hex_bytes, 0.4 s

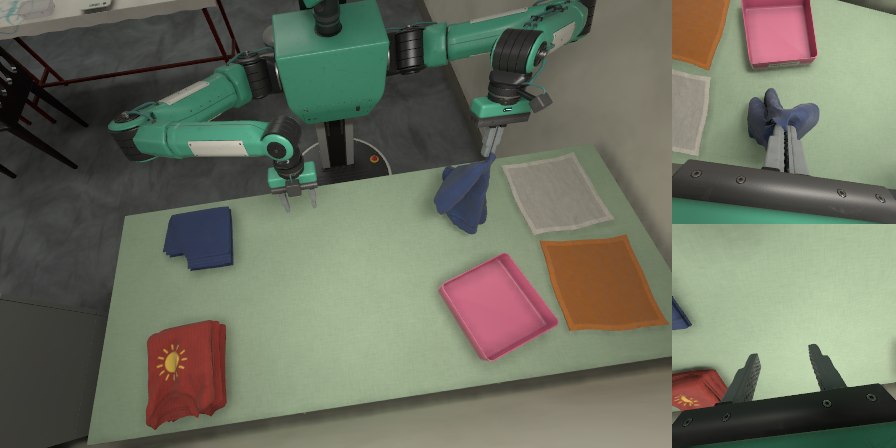R -138 694 365, 3 97 -25, 99 1 14, 59. L 322 599 446, 2 92 -39, -99 -3 -13, 2. Base. Camera 947, -6 91 40, 100 6 0

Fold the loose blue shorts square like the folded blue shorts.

8007FB80180080080076C97A8F266B87186BB4DFB6800800800
